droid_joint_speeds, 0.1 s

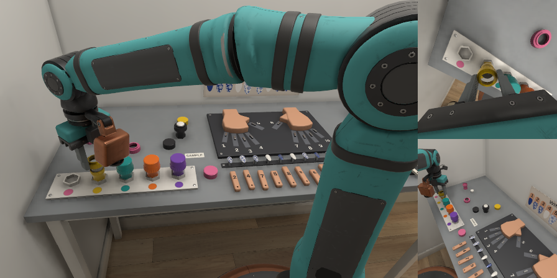R joints -70 -1 109 0 71 -169, 260 541 80, 0 0 -100, 85 -52 0, 41. Camera -226 234 527, 81 3 -59, 8 -100 5

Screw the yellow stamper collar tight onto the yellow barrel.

[0.00, 0.02, 0.05, 0.00, -0.07, 0.00, 0.71]
